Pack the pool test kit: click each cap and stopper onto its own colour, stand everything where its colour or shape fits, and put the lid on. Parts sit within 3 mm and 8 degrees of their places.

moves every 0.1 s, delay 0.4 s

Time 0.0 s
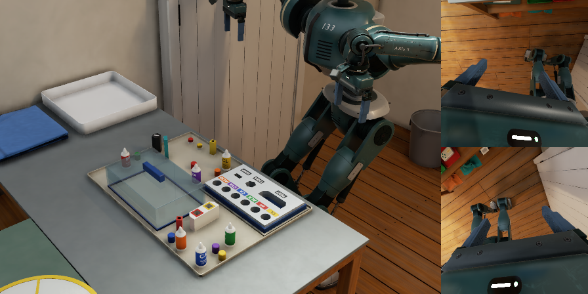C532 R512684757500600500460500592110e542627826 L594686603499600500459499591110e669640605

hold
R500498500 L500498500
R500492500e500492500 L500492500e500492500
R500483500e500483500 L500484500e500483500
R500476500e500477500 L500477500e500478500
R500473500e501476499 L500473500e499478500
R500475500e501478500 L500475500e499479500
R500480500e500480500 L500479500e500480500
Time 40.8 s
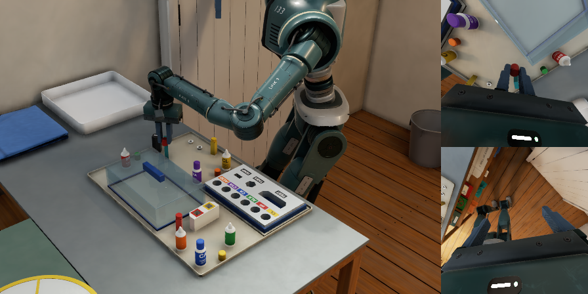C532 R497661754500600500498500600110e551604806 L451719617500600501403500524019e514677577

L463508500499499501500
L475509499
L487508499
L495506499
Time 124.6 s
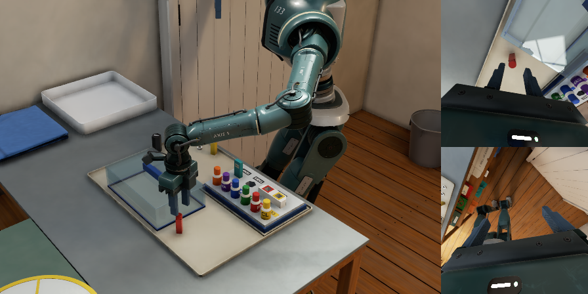C532 R497661754500600500498500600110e551604806 L471726538500600501554499584040e545656551

L500500500500499500500
L500500500
hold
L500503500500500500490
L500508500
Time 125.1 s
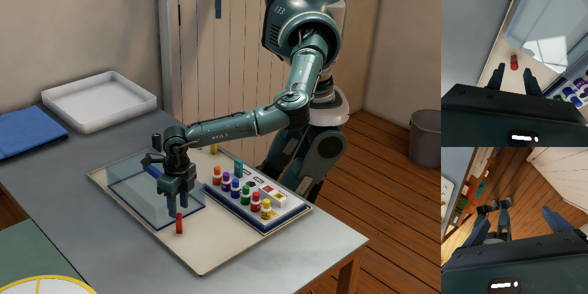C532 R497661754500600500498500600110e551604806 L471727538500600500554500584040e544656551

L500512500
L500512500
L500508500
L500504500
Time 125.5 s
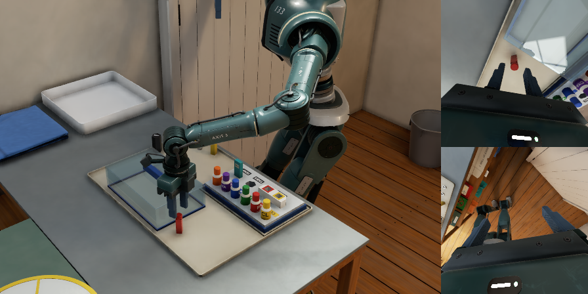C532 R497661754500600500498500600110e551604806 L471728538500600500553500585032e544657551

hold
hold
hold
L500499500500500500470
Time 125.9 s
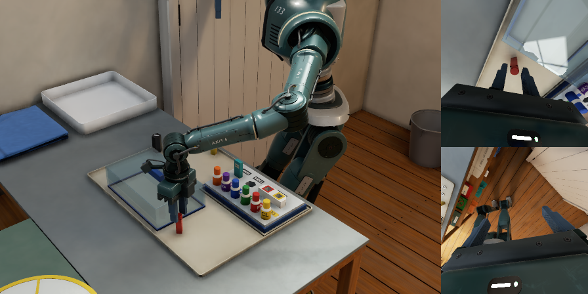C532 R497661754500600500498500600110e551604806 L471732538500600500553499585030e543658552

hold
hold
hold
hold
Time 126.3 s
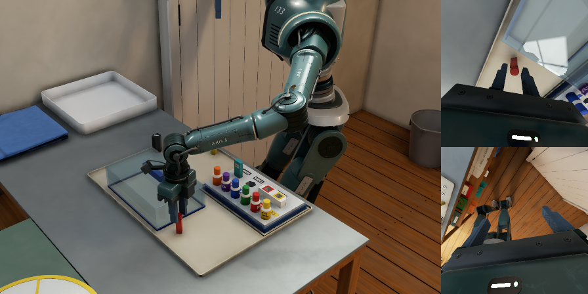C532 R497661754500600500498500600110e551604806 L471732538500600500553499585025e543658552

hold
L502492501500498500500
L504478502500496500500
L511465506500492500500
L523460513500488500500
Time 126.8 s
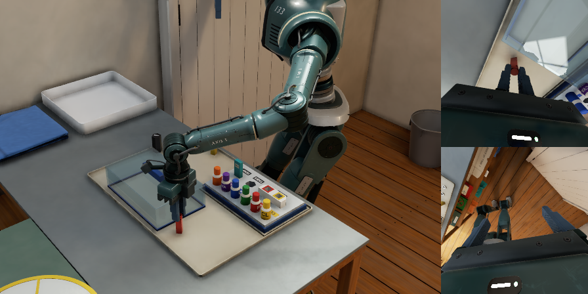C532 R497661754500600500498500600110e551604806 L471732538500600500553500585017e543658552

L534463519500485500500
L542471523500485500500
L546478525501485499500
L548486527501485499500
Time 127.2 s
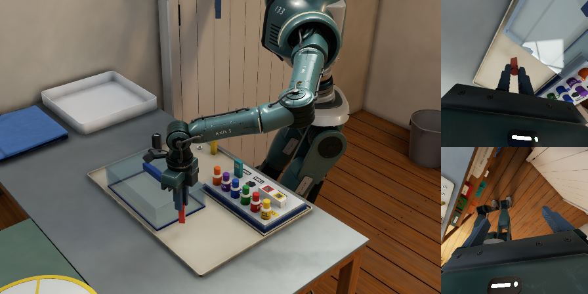C532 R497661754500600500498500600110e551604806 L476719541500600500543500590017e551651549

L550491528501484500500
L551496528501484500500
L550499528501485500500e538469513
L551500528501485499500
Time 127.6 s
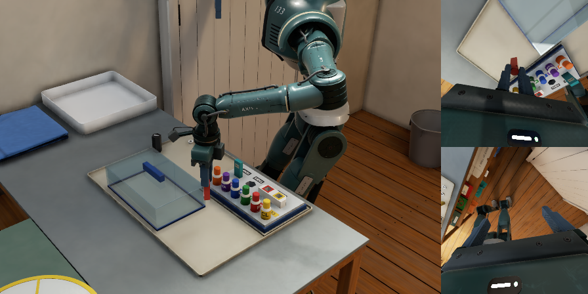C532 R497661754500600500498500600110e551604806 L492710549500600500525500597017e564640547

L550502528501485499500
L549507527501485499500
L540514522500486500500
L525521514500489500500
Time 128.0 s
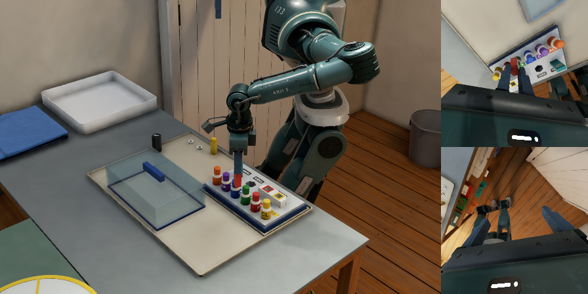C532 R497661754500600500498500600110e551604806 L516708562499600500500500600017e585622552

L511521506501493500500
L503515502
L501507500500498500500
L500502500
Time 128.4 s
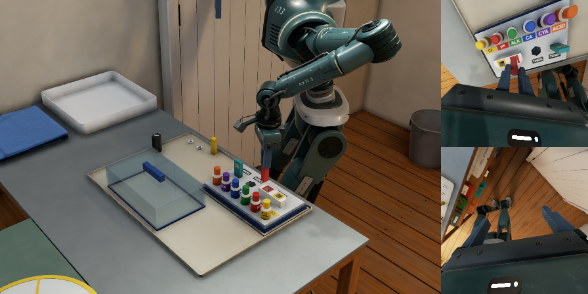C532 R497661754500600500498500600110e551604806 L532712570499600500482500598017e593614558

hold
hold
hold
L500503500
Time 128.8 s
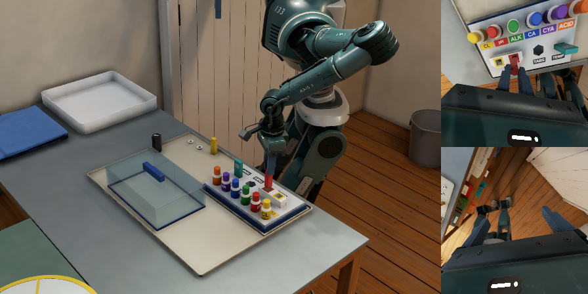C532 R497661754500600500498500600110e551604806 L534717571500600501476499597017e592615557

L500506500
L500507499
L500507499
L500508500
L500510500
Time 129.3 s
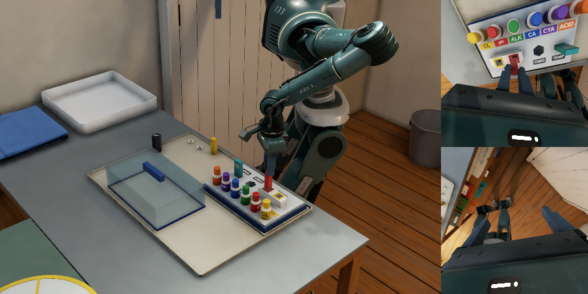C532 R497661754500600500498500600110e551604806 L534718571500600501476499597017e591615556

L500513500
L500514500
L500509500
L500503500
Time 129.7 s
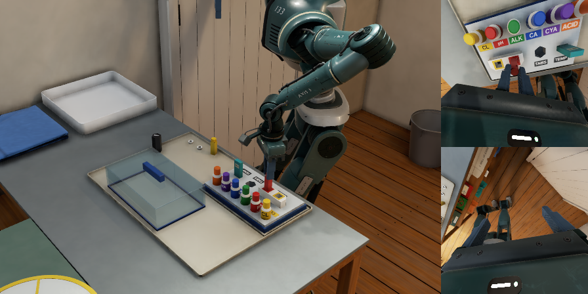C532 R497661754500600500498500600110e551604806 L534722571500600501476499597017e589617555

hold
L500501500
L500501500500501500523
hold
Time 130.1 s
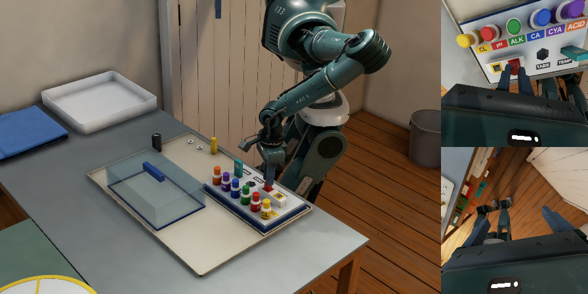C532 R497661754500600500498500600110e551604806 L534726571500600501476499597017e587619554

hold
hold
hold
hold
L500497500
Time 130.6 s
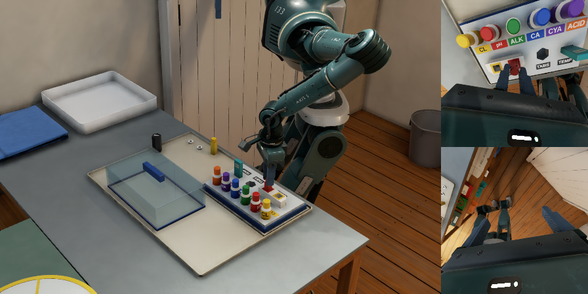C532 R497661754500600500498500600110e551604806 L534726571500600501477499597030e587619554

L498486502500499500500e509497504
L493475506
L478480517500499500500
L464492527
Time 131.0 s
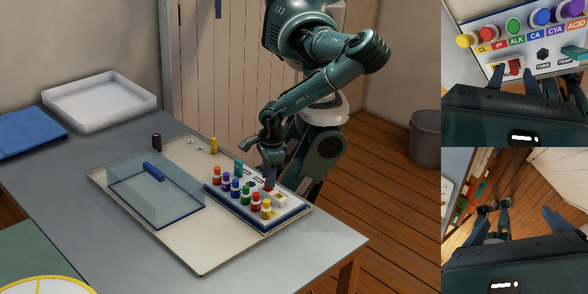C532 R497661754500600500498500600110e551604806 L534726571500600501477499597040e587619554

L456500533500499500500
L455501535500498500500
L456500535
L456500535500499500500
